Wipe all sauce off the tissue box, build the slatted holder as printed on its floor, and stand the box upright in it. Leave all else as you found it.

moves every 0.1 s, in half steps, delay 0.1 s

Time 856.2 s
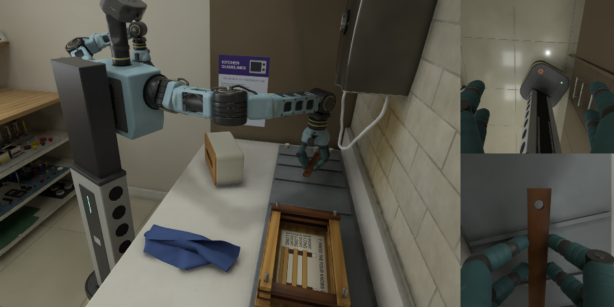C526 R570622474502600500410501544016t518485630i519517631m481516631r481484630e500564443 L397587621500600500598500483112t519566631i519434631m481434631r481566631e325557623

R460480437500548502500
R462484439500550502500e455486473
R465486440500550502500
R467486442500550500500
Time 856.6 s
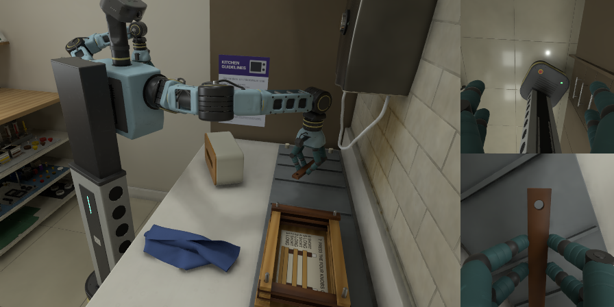C526 R564619464501600500424501565016t518485630i519517631m481516631r481484630e491559438 L397587621500600500598500483112t519566631i519434631m481434631r481566631e325557624

R469488439500550500500
R471486439500550500500i500478490m500480491
R470488437500550500500
R472488434500550500500
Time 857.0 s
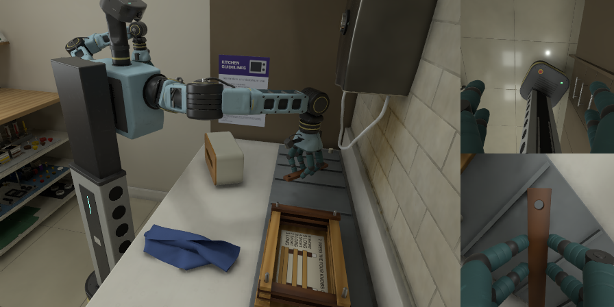C526 R559617454501600500445501584016t518485630i519517631m481516631r481484630e485557434 L397587621500600500598500483112t519566631i519434631m481434631r481566631e325557624

R471488433500550500500
R472488428500548500500e465494487
R470488418500544500500e465498487
R470488406500538500500
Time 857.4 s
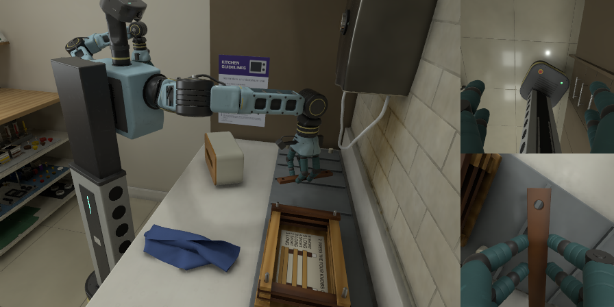C526 R555616443501600500471500596016t518485630i519517631m481516631r481484630e479555432 L397587621500600500598500483112t519566631i519434631m481434631r481566631e325557624

R470488388500534500500
R469488374500530500500
R469486365500528500500
R468488362498528500500
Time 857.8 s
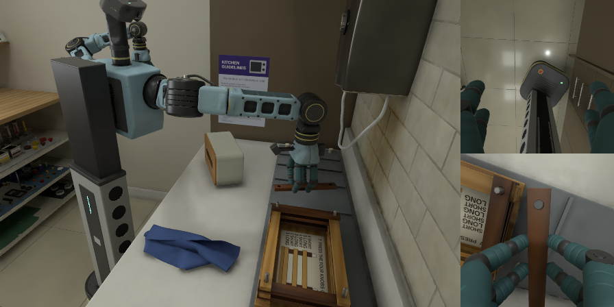C526 R550614427501600500491500600016t518485630i519517631m481516631r481484630e474555431 L397587621500600500598500483112t519566631i519434631m481434631r481566631e325557623

R470486361498528500500e504512499
R470488361498526498500
R471488365498526498500
R473490373498524500500
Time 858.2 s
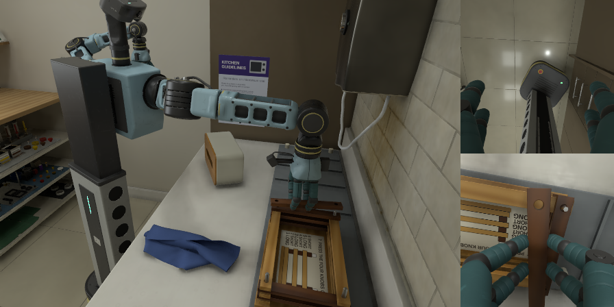C526 R546612404501600501506499600016t518485630i519517631m481516631r481484630e474556430 L397587621500600500598500483112t519566631i519434631m481434631r481566631e325557624

R481494400498520500500
R489498431498514500500
R496500462
hold
